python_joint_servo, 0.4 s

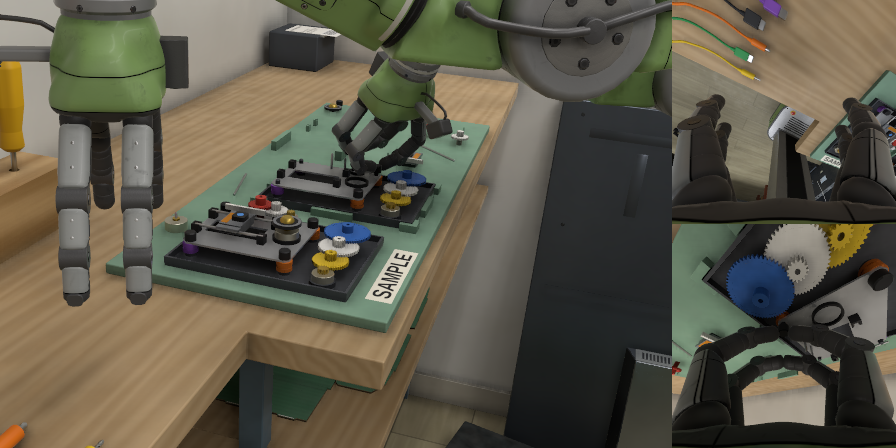R joints -29 -28 43 98 117 121 102, 431 -107 43, 37 -21 -90, 50 87 0, 8, tips 18 -12 131, 18 12 131, -18 5 130, -18 -7 130. L joints 30 -18 86 47 116 153 -154, 434 404 143, 0 0 -100, 51 -86 0, 126, tips 18 74 147, 18 -74 147, -18 -74 147, -18 74 147. Torso joints 745. Base. Camera 120 814 374, 32 -86 -40, -92 -38 6
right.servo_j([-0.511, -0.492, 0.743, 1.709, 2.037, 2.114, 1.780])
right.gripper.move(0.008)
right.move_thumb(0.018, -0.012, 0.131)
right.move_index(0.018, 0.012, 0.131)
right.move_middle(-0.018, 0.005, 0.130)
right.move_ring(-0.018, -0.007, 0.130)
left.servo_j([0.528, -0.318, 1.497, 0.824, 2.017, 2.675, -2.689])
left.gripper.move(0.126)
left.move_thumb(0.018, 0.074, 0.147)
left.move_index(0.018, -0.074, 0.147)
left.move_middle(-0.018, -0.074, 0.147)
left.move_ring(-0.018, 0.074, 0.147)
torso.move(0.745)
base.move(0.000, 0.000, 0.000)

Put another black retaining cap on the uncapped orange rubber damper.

right.servo_j([-0.510, -0.490, 0.733, 1.708, 2.045, 2.102, 1.790])
right.move_thumb(0.018, -0.013, 0.131)
